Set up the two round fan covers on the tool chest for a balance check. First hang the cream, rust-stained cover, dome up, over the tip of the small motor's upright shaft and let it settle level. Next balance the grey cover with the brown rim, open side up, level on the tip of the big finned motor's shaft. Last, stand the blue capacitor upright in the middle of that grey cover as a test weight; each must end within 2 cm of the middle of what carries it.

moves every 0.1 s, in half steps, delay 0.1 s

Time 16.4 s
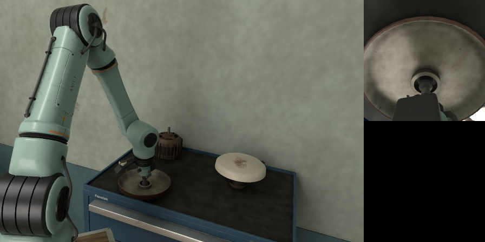C520 R483641468505599511581502442000e440512436

R499506496
R499502496
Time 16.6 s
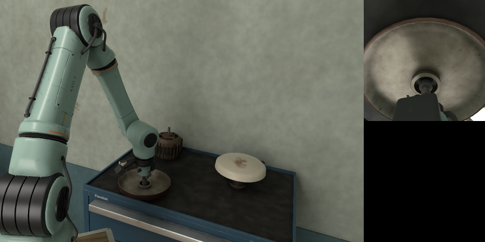C520 R483641468505599511581502442000e440512437

R499492496
R499478496
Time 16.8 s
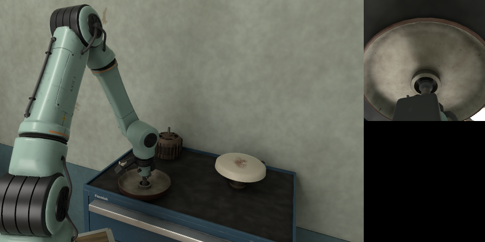C520 R483641468505599510582502442000e440512437

R499456496507500496500
R500440497514500492500
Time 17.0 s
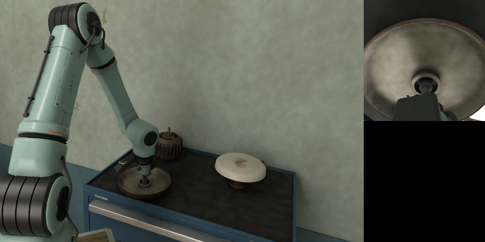C520 R483638468505599511582502442000e440511435

R500442497520500489500
R499454499523500490500
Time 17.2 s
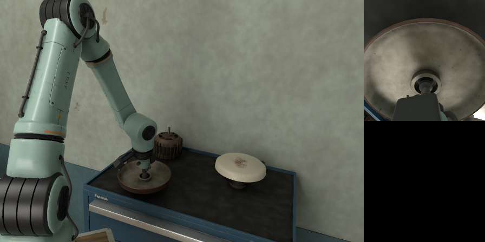C520 R483631468509598518582503442000e438506430

R500474497516500494500
R500490497
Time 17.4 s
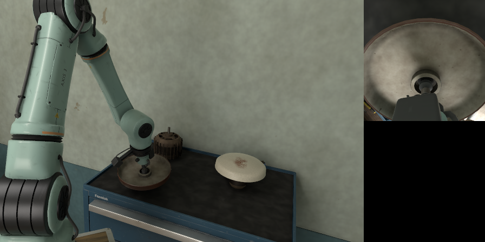C520 R483627468512596526582505443000e438503424

R500496500
hold
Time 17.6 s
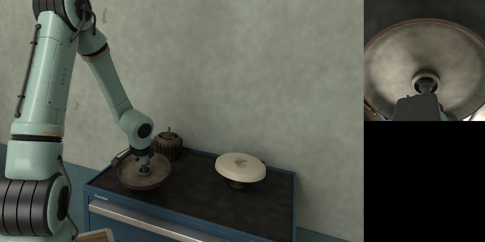C520 R483627468512596527582505443000e438502422

R501494501
R504476513
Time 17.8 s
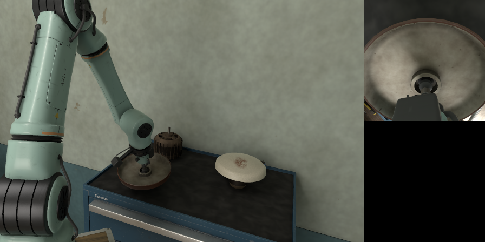C520 R483627468512596527582505443000e438502422

R507452529500498500500
R514430544501498499500
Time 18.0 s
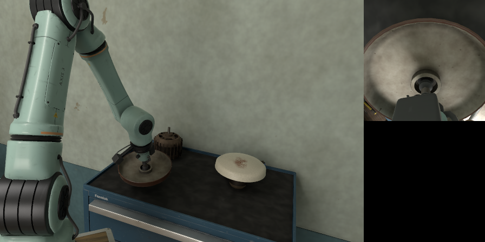C520 R483624470512596527582505443000e437501422

R516418556501498499500e471492483
R519416567501498499500e479498492
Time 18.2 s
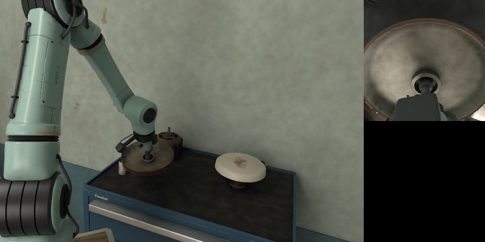C520 R485616476512596527583505444000e434500419

R521420576504498499500e490502504
R525438586504496499500
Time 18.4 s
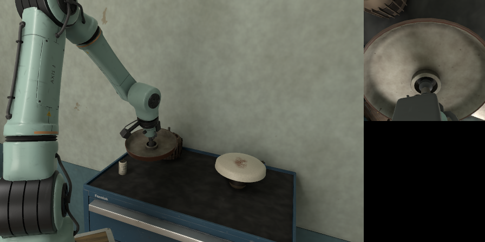C520 R487606484512595527583505445000e431500418

R525460594504496499500
R527480603
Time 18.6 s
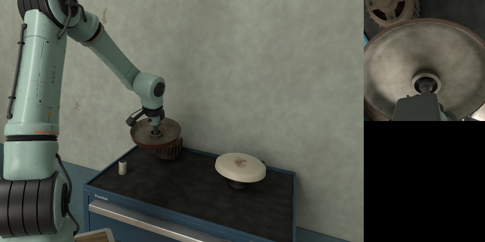C520 R490601494512595529584506446000e431501421

R528492604500498500500
R528498604490496504500
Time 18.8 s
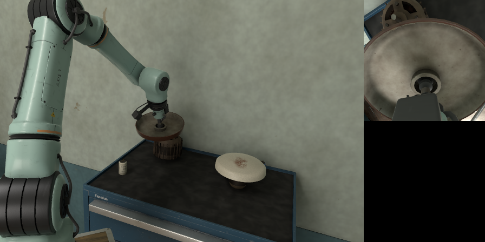C520 R493599506512595529584506446000e433505428

R529498602480496508500
R527508597474498510500
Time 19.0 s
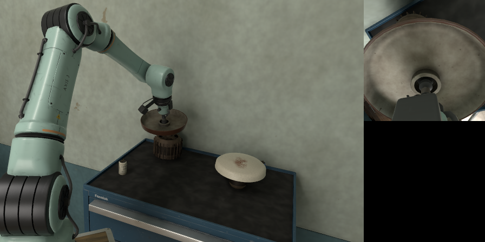C520 R496599518510597523585504447000e435512437

R524518584476498509500
R515530549486498505500
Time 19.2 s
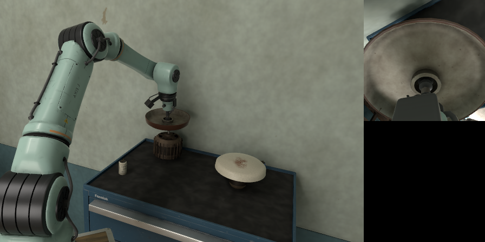C520 R499601528506599513585502448000e440523448

R505534517496498501500
R501520501
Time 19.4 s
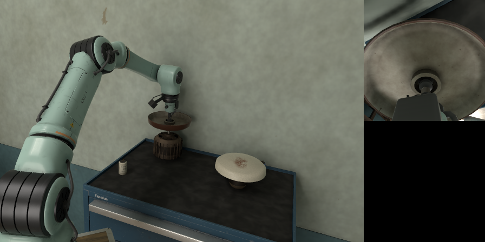C520 R500605532504600508585501448000e445531454

R499504499
hold
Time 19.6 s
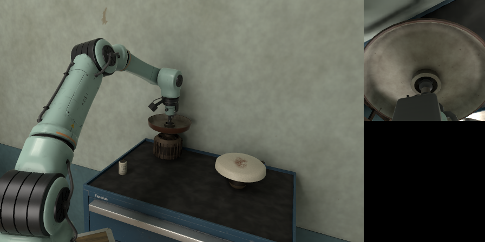C520 R500607533504600508586501448000e445533456

hold
R500494497
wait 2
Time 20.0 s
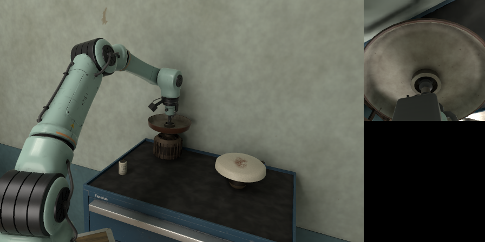C520 R500607533504600508586501448000e445533456

R500494497
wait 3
R499498496499500501500
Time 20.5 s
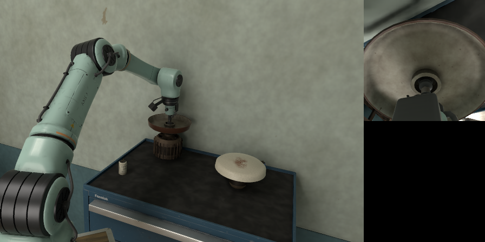C520 R500607533504600508586501448000e445533455

R499502496499500501530
R497500497
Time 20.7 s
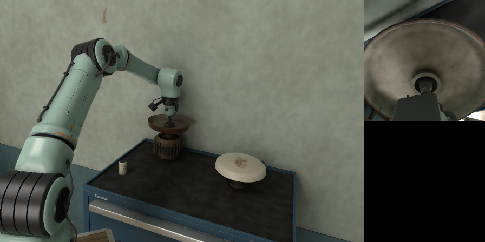C520 R500608532504600508586501448000e445533456

hold
hold
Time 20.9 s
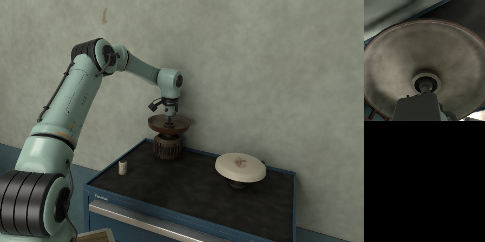C520 R500608532504600508586501448040e445533456

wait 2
R500496497
R499484496
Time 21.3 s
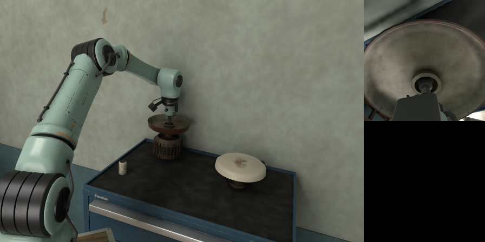C520 R500608532504600508586501448040e445533456

R502468493
R516456488503500500500
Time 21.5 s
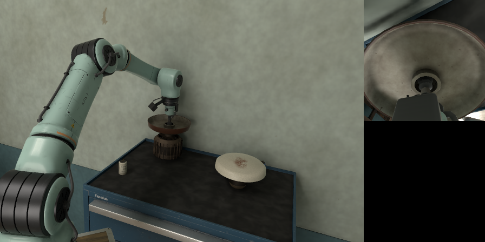C520 R500607532504600508586501448040e445533455

R538452482506500497500
R565462473512500492500
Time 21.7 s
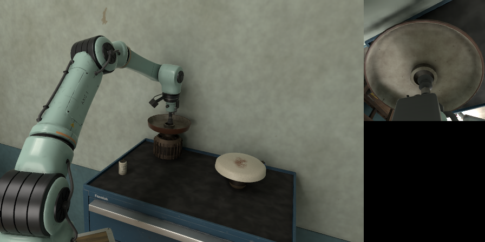C520 R501602531504600508586501448040e446531454

R588476465518500487500
R599484460522500485500
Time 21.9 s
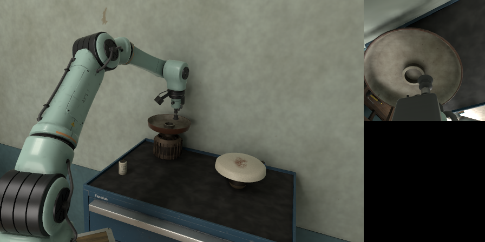C520 R508598529506599513586501449040e448528451

R601488459522500485500
R601498459519498485500
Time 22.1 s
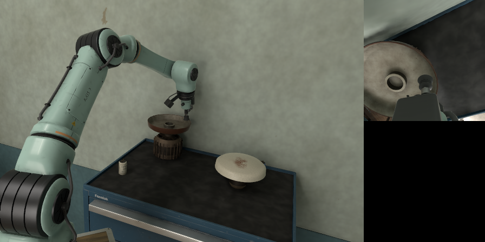C520 R519597525512597520586500449040e452525448

R601506459513500488500
R599516460507500490500
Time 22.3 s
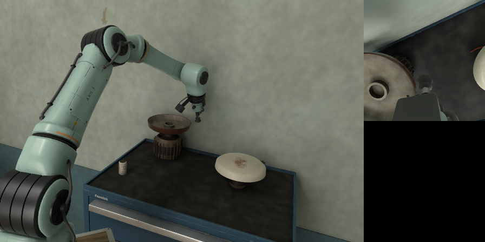C520 R531597521517595528586499449040e457523446

R598524461503500492500
R598528461
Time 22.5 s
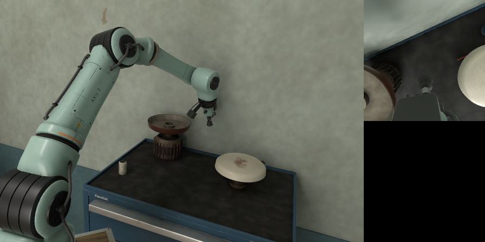C520 R542599517520593530586498449040e463525445

R595532461500500494500
R595534461500500494500e559542505
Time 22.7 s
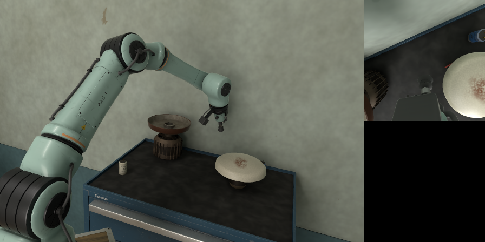C520 R553602513522593530586496449040e470528445

R593536463497500494500e561548504
R593536463496500493500e565552500
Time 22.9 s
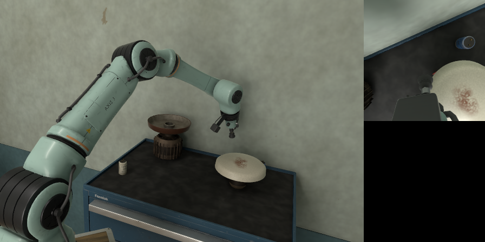C520 R564606509524592530586494449040e477533446

R593534463495500494500
R581532466496502496500
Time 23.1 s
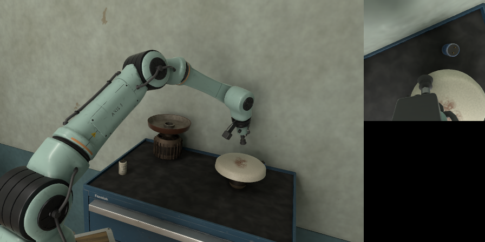C520 R574611505526592529586491449040e484538446

R562526473496502496500
R535512484
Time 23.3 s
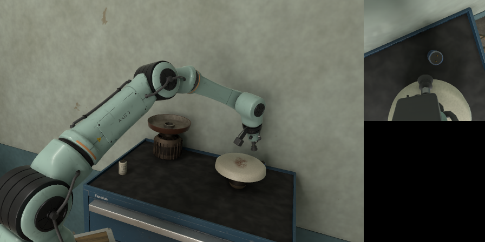C520 R584615501528592526585489449040e491544445

R512502492499500499500
hold
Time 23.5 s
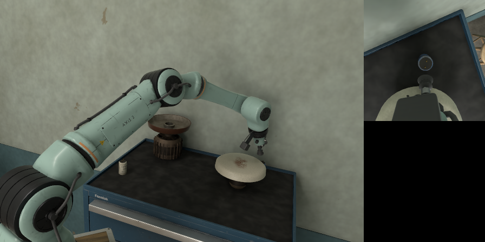C520 R589617500529592525585487449040e494548445

hold
hold
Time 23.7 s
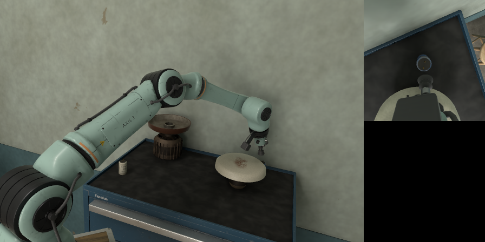C520 R589617500529592525585487449040e494548445

hold
R496496498
hold
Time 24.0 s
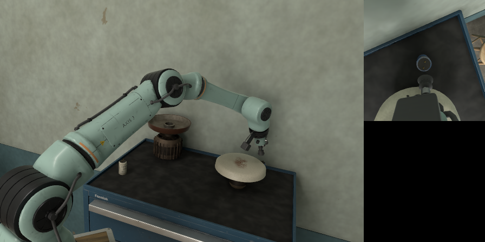C520 R589617500529592525585487449040e494548445

hold
hold
R507518505491500511460
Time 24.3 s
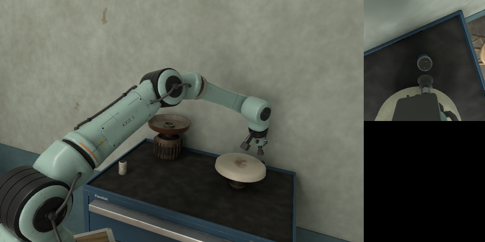C520 R588617500529592525585487449040e494548445

R514538512485500519500
R515546511488500514500
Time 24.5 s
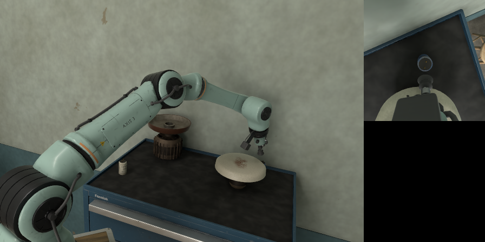C520 R589618500526594522585488449040e496552446

R511538506
R507526502
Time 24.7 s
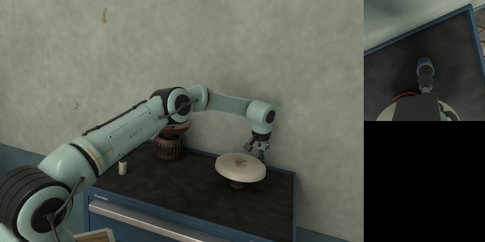C520 R591624502520596517586491450000e501562446

R503512500
R500504500
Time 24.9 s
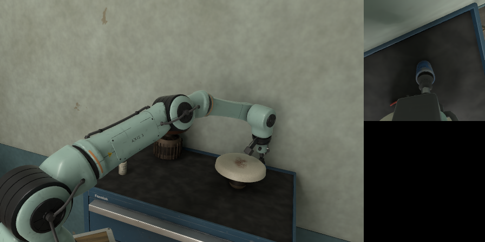C520 R592627503520597517586491450000e502566446

hold
R497488497
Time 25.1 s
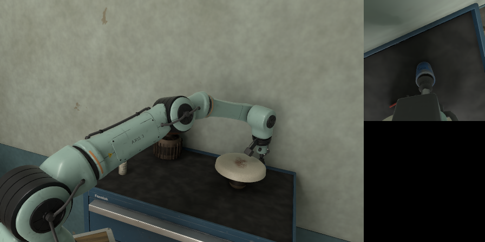C520 R592628503520596517586491450000e503566446

R497472497
R487450501503500497500
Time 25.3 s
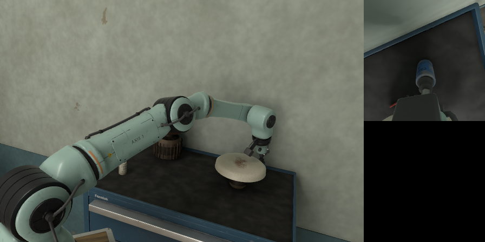C520 R592627503520596517586491450000e503566446

R474438507507500493500
R461446511512500489500
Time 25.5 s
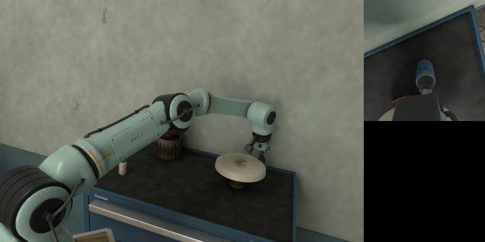C520 R591622503521596518586491450000e501562446

R460464510513500488500
R473480503509500492500
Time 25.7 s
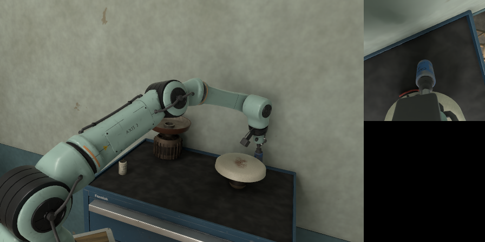C520 R587617505525594522586490450000e496553447

hold
hold
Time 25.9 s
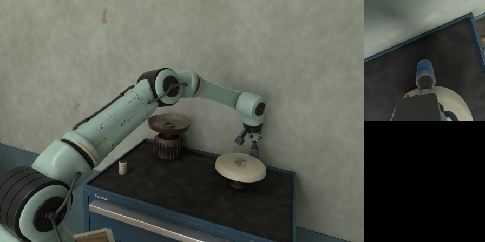C520 R584614505528593525585488449000e491547447

R500496500
hold
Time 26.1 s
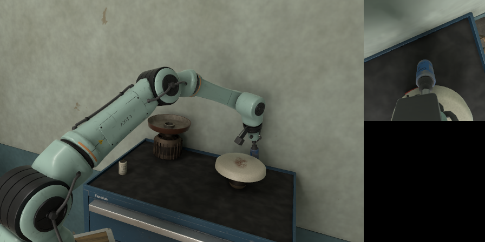C520 R584614505528593525585488449000e491547447

R496494498
R480482502503496500500
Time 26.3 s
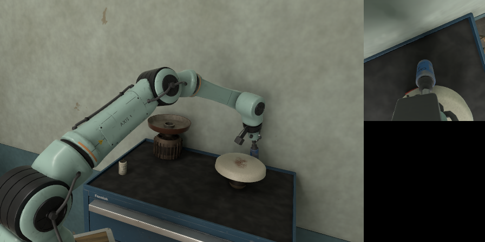C520 R584614506528593525585488449000e491547447

R463468510503492500500
R441452516501490499500
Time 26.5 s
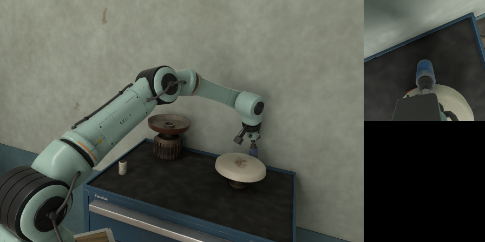C520 R582613506527592527586489450000e490545446

R427442521500488500500
R420434522500486500500
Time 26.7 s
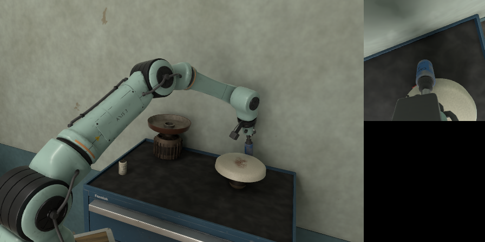C520 R576608508527592528588489454000e485540446

R418434524500486500500
R418434524497486500500
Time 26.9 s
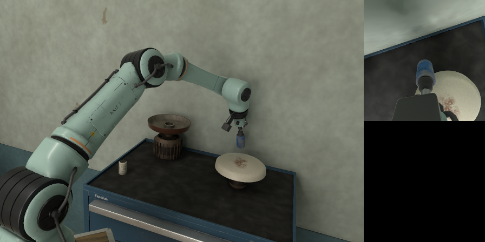C520 R567601511525592530590489458000e479534445

R421436524497486500500e445462494
R418440524497486500500e445466494
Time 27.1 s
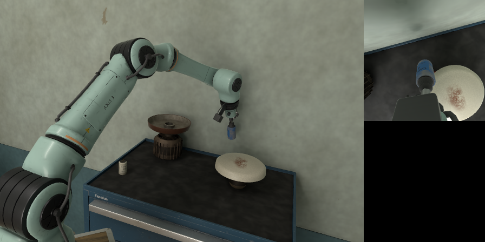C520 R558594514524592530592488463000e473528444

R413444526497484500500
R410456526496486501500
